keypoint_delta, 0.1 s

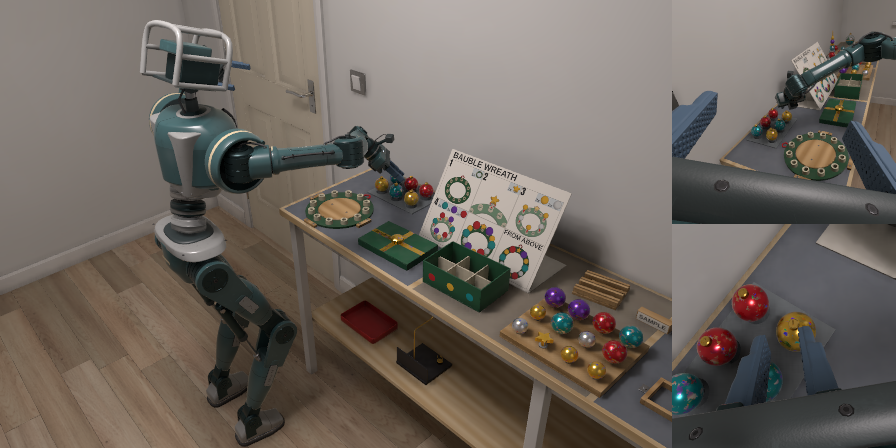R 166 977 1867, 70 72 -6, -8 0 -100, 26. L -383 662 2083, 92 7 -39, -39 32 -86, 110. Base. Camera 1915, -3 53 85, 100 6 0

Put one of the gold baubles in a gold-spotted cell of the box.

R505504498499501501499501501 L500500500 B500500500
